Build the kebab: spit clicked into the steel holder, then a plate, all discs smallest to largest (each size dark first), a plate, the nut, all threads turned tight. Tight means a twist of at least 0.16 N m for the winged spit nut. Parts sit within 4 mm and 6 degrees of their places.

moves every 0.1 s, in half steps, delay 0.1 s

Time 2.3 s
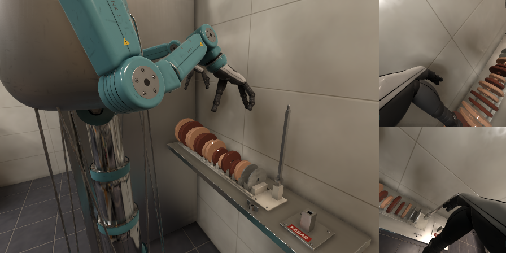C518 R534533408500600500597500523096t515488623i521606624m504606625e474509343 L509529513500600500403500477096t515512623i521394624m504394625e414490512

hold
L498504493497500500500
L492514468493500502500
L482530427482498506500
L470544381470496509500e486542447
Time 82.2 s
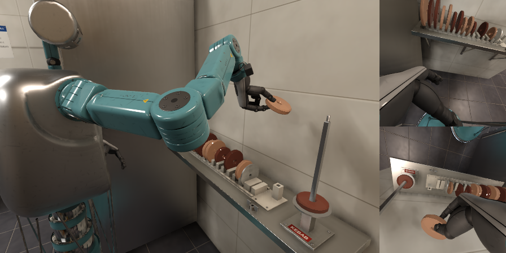C518 R564529403595528509470589535003t515534624i516561625m507545563e497524338 L408612459532565431441456432096t515512623i521394624m504394625e311589451

R541456426465502485500
R541476424470502485500
R539498425473500486500
R535516428478500490500
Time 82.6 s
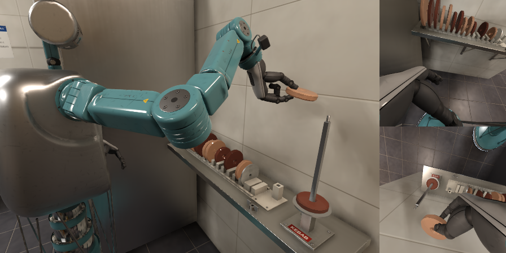C518 R573519387598520503480597512003t515534624i516561625m507545563e497522338 L408612459532565431441456432096t515512623i521394624m504394625e311589451

R533528434482500492500
R530532441485500494500
R518522462491500496500
hold
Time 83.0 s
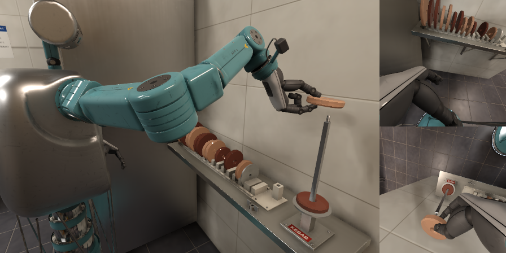C518 R580524373599514501486599498003t515534624i516561625m507545563e490515329 L408612459532565431441456432096t515512623i521394624m504394625e311589451

hold
hold
hold
R506520502
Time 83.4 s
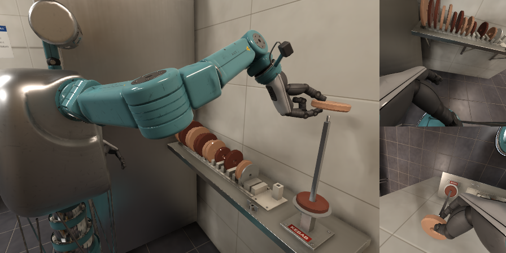C518 R581525371599514501486599496003t515534624i516561625m507545563e489514328 L408612459532565431441456432096t515512623i521394624m504394625e311589451

R511540505
R509548504500500504500
R504550502499500508500
R500562500498500510500
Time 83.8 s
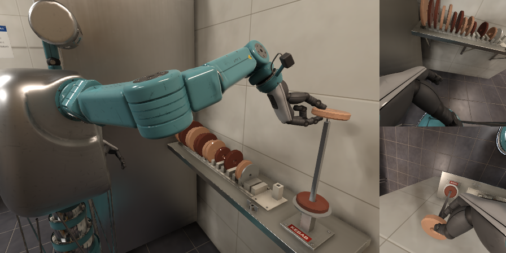C518 R582531372599515501485599496003t515534624i516561625m507545563e489514328 L408612459532565431441456432096t515512623i521394624m504394625e311589451

R500576500498500510500
R502588501499500506500
R503598503500500504500
R504606502
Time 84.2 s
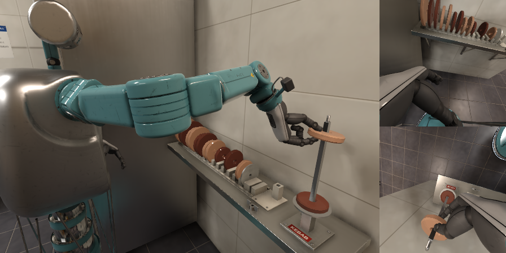C518 R582547372598521500479598495003t516534624i516561625m507545563e489514328 L408612459532565431441456432096t515512623i521394624m504394625e311589451

R504606502
R503606503499500502500
R503604503
R504600502501500503500
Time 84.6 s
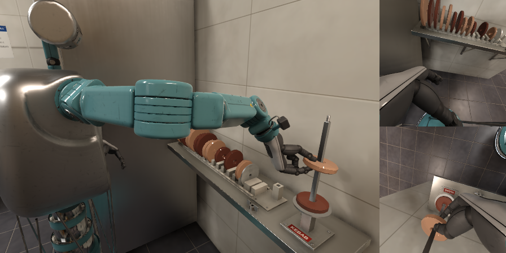C518 R582569372598522500478597495003t517535624i516561625m507545563e491517330 L408612459532565431441456432096t515512623i521394624m504394625e311589451

R504590502
R504566502499500502500
R503540503
R503518503
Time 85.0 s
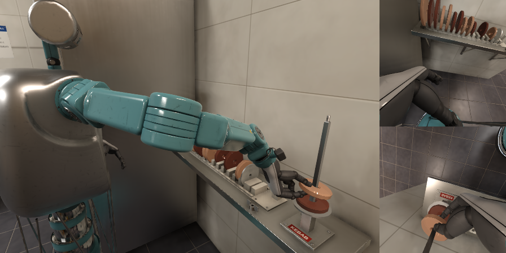C518 R582587372597523500477597495003t517535624i516561625m507545563e493524333 L408612459532565431441456432096t515512623i521394624m504394625e311589451

hold
hold
hold
Rt501515495i503484495
Rt501500500i500499500
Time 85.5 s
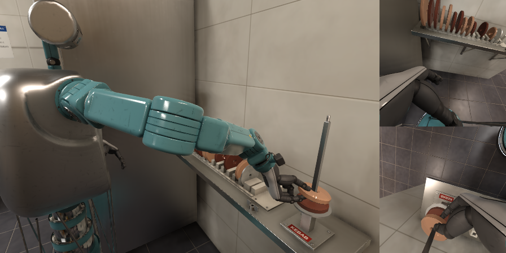C518 R582589372597523500477597495003t517535624i516561625m507545563e493525333 L408612459532565431441456432096t515512623i521394624m504394625e311589451

Rt500499500i500501500
R504498502t500498500i500501500
Rt499498500i500501500
Rt499498500i500501500
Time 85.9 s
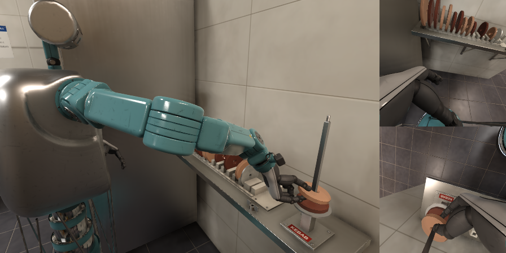C518 R582589372597523500477597495006t517533624i515563625m507545563e493525333 L408612459532565431441456432096t515512623i521394624m504394625e311589451

Ri500501499
hold
hold
hold
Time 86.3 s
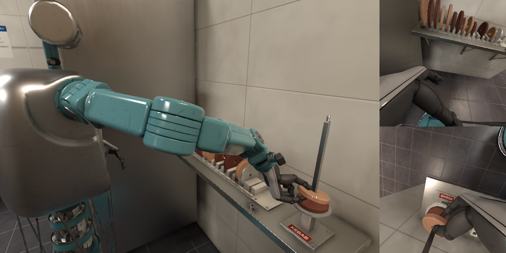C518 R582589372597523500477597495009t517531624i515565625m507545563e494525334 L408612459532565431441456432096t515512623i521394624m504394625e311589451

R496502500
R488508497i500499500
R484512497i500498500
R480508496
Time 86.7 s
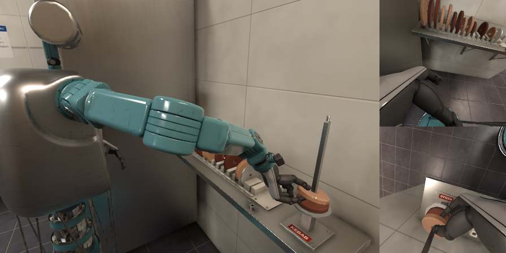C518 R581590372597523500477597495009t517531624i515566625m507545563e493525333 L408612459532565431441456432096t515512623i521394624m504394625e311589451

R478504495
R474504495
R465504505504500502500
R452502516511500505500t500498500m500500502
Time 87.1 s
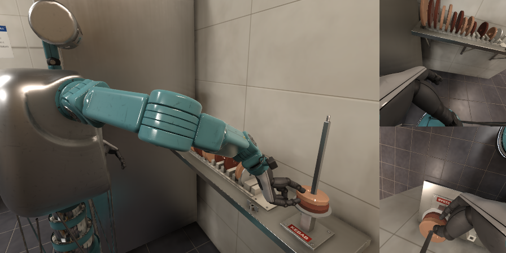C518 R576591371597523500477597495008t517531624i515564625m507545563e492522332 L408612459532565431441456432096t515512623i521394624m504394625e311589451

R445502537518500508500t499498500m500498504
R450504561527502509500i500501500m499499507
R456508577534502512500m499500504
R461512581536502513500m500500503
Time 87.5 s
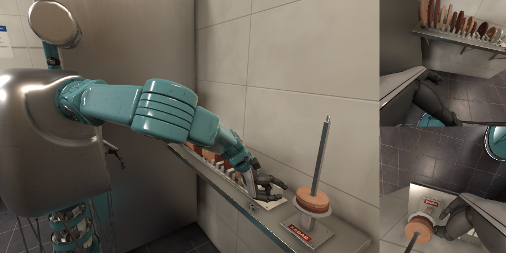C518 R566592379596527502472596507009t516529624i515564625m507543567e491519330 L408612459532565431441456432096t515512623i521394624m504394625e311589451

R459512580536502513500m500500502
R459512580536502513500
R459510580535502511500m500500502
R459510580535502511500m500500502
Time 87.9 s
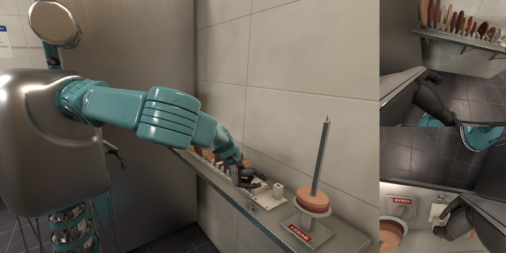C518 R557595396593535509464587532010t516529624i515565625m506543570e492522332 L408612459532565431441456432096t515512623i521394624m504394625e311589451

R459510580536502513500m500500502
R459510580536502513500m500500502
R457512579536502511500m500500502
R455512579535502511500
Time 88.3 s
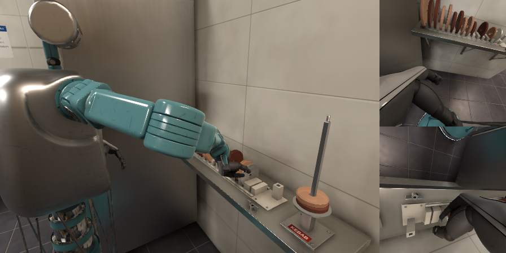C518 R548597413590540517458573554010t516529624i515565625m506543572e494528334 L408612459532565431441456432096t515512623i521394624m504394625e311589451

R456512577534502512500m500501502
R458510578536500513500e509534524
R457510579536500511500e507540525
R455510579535502511500
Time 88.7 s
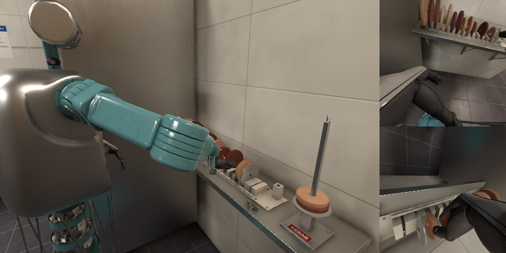C518 R539600430587542526453553571010t516529624i515565625m507543574e496536339 L408612459532565431441456432096t515512623i521394624m504394625e311589451

R454512576534502512500
R454510576536502513500
R454510576536502511500
R454512576536502511500
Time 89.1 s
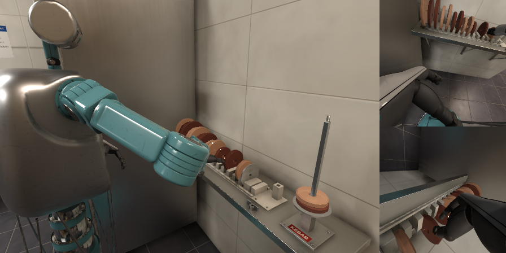C518 R529602448584542535451529582010t516529624i515565625m507544575e495548345 L408612459532565431441456432096t515512623i521394624m504394625e311589451

R464514574532502512500
R477516568528502510500
R489512552519502506500
R496506524
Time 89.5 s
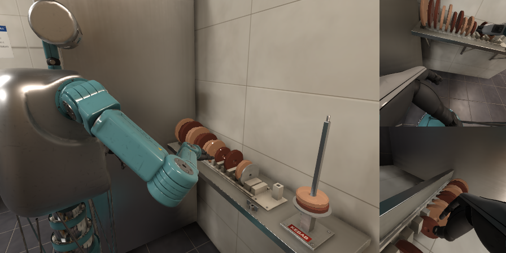C518 R521605464581540544451504587010t516529624i515565625m507544575e489566352 L408612459532565431441456432096t515512623i521394624m504394625e311589451

hold
hold
R510492507494498513500
R521486516487498525500
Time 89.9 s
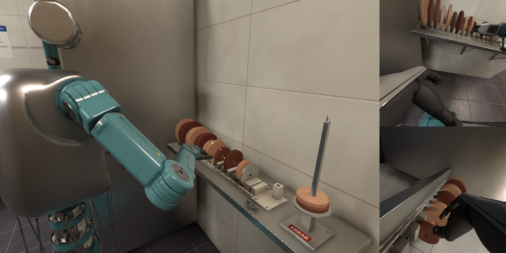C518 R521605467581539545452500587010t516529624i515565625m507544575e487569355 L408612459532565431441456432096t515512623i521394624m504394625e311589451

R530482517482500531500
R529482515481500533500
R528480512481500533500
R529482515481500533500
